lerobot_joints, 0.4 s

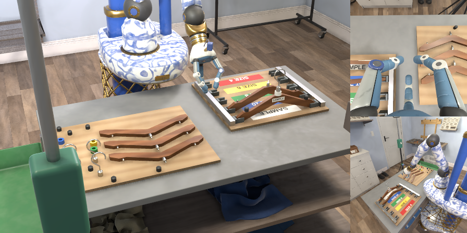R joints -57 21 -38 136 25 -9 120, 504 116 164, 62 -2 -78, -41 -86 -30, 42, tips 0 -21 146, 18 10 146, -39 23 146. Torso joints 480. Base. Camera 1868 -475 921, -82 28 -51, 33 94 -2
{"j1.pos": -57.4, "j2.pos": 20.8, "j3.pos": -38.1, "j4.pos": 136.2, "j5.pos": 24.8, "j6.pos": -8.9, "j7.pos": 120.4, "grip.pos": 29, "thumb_x.pos": 0.0, "thumb_y.pos": -20.6, "thumb_z.pos": 146.1, "index_x.pos": 18.3, "index_y.pos": 10.3, "index_z.pos": 146.3, "middle_x.pos": -38.9, "middle_y.pos": 22.7, "middle_z.pos": 146.2, "t1.pos": 480.0, "forward.pos": 0.0, "left.pos": 0.0, "turn_left.pos": 0.0}

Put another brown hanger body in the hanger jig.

{"j1.pos": -20.6, "j2.pos": 16.5, "j3.pos": -18.0, "j4.pos": 132.1, "j5.pos": 15.4, "j6.pos": 10.3, "j7.pos": 110.3, "grip.pos": 30, "thumb_x.pos": 0.0, "thumb_y.pos": -20.6, "thumb_z.pos": 146.2, "index_x.pos": 18.5, "index_y.pos": 10.5, "index_z.pos": 146.4, "middle_x.pos": -38.5, "middle_y.pos": 22.7, "middle_z.pos": 146.2, "t1.pos": 480.0, "forward.pos": 0.0, "left.pos": -0.1, "turn_left.pos": 0.0}
